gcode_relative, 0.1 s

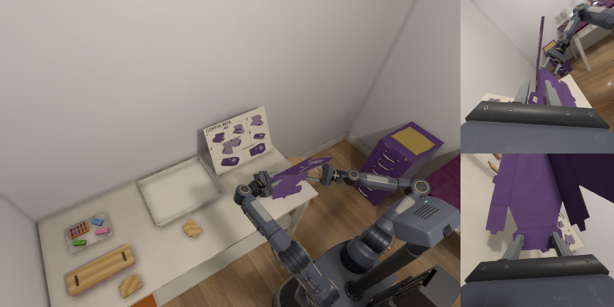R 504 -185 153, 76 64 -8, 37 -33 87, 61. L 520 72 304, 1 -97 -23, -72 15 -67, 30. Base. Camera 93 715 1319, 50 -41 -76, -61 -79 3

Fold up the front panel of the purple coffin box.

T1 G91 G1 X0.0 Y0.0 Z0.0 A0.0 B0.0 C0.0 S52.0
T2 G91 G1 X-3.0 Y15.1 Z-2.7 A0.2 B-5.8 C-2.3 S30.4
